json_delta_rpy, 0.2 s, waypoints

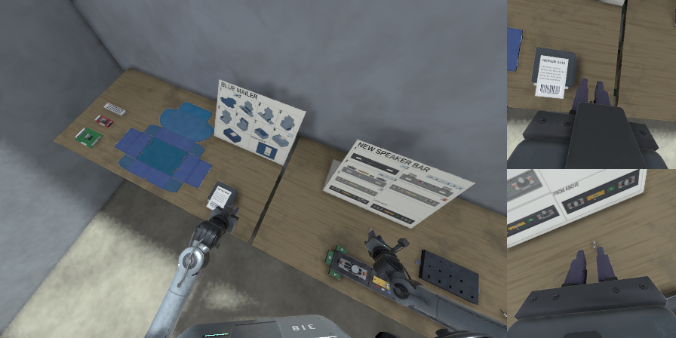R 206 -548 78, 49 -43 -76, -66 -75 -1, 22. L 352 69 173, 49 -31 -82, -53 -84 0, 16. Base. Head -4 68. Camera 217 -4 946, 37 -3 -93, -7 -100 0

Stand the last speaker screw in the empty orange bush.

{"right": {"position": {"x": 11.1, "y": -18.8, "z": -7.2}, "rotation": {"roll": -6.4, "pitch": -6.8, "yaw": -1.3}}, "left": {"position": {"x": 0.2, "y": 0.3, "z": 0.0}}, "base": {"forward": 0.1, "left": 0.1, "turn_left": 0.0}}
